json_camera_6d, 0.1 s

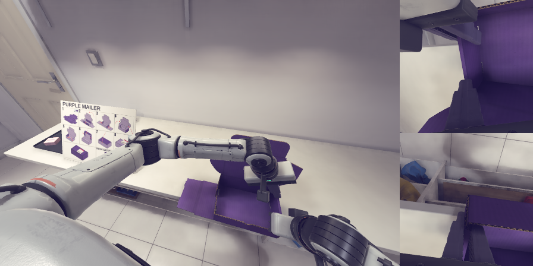R 261 306 460, 10 47 88, -97 -16 20, 8. L 274 215 482, 50 65 56, -85 24 48, 0. Base. Head 26 38. Camera 552, 0 -79 -62
{"right": {"position": [0.261, 0.306, 0.460], "rotation": [-0.234, 0.871, -0.433, -0.966, -0.161, 0.200], "gripper": 0.008}, "left": {"position": [0.274, 0.215, 0.482], "rotation": [-0.176, 0.717, -0.674, -0.845, 0.241, 0.477], "gripper": 0.000}, "base": [0.000, 0.000, 0.000], "head": [0.454, 0.665]}

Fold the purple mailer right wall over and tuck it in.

{"right": {"position": [0.261, 0.305, 0.459], "rotation": [-0.227, 0.872, -0.434, -0.969, -0.156, 0.194], "gripper": 0.022}, "left": {"position": [0.272, 0.227, 0.493], "rotation": [-0.175, 0.716, -0.676, -0.857, 0.227, 0.462], "gripper": 0.000}, "base": [0.000, 0.000, 0.000], "head": [0.454, 0.665]}
